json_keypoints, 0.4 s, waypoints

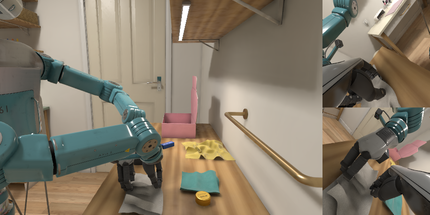R 583 -3 37, 15 3 -99, 6 100 4, 0, tips 15 43 124, 22 51 126, 5 42 123. L 497 14 24, 14 -4 -99, 6 100 -4, 33, tips 15 -23 124, 21 -70 126, 4 -71 125. Base. Camera 637 -543 378, -7 98 -19, 100 7 0
{"right": {"points": [565.5, -6.9, 155.2, 582.4, -13.3, 36.2, 583.5, 6.7, 36.9], "thumb": [14.7, 43.1, 123.5], "index": [22.0, 50.8, 125.8], "middle": [4.6, 41.7, 122.9]}, "left": {"points": [480.0, 19.0, 143.1, 498.2, 39.8, 23.4, 494.9, -12.6, 25.3], "thumb": [14.9, -22.9, 124.3], "index": [21.2, -70.4, 125.6], "middle": [3.8, -70.6, 125.3]}, "base": [0.0, 0.0, 0.000]}

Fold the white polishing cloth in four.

{"right": {"points": [565.4, -6.8, 151.2, 582.4, -13.5, 32.2, 583.5, 6.9, 32.9], "thumb": [20.9, 79.0, 101.2], "index": [18.2, 22.6, 109.8], "middle": [5.5, 32.9, 117.1]}, "left": {"points": [479.9, 19.0, 135.1, 498.2, 39.8, 15.4, 494.9, -12.5, 17.3], "thumb": [15.0, -23.4, 124.2], "index": [21.4, -70.4, 126.2]}, "base": [0.2, 0.1, 0.000]}
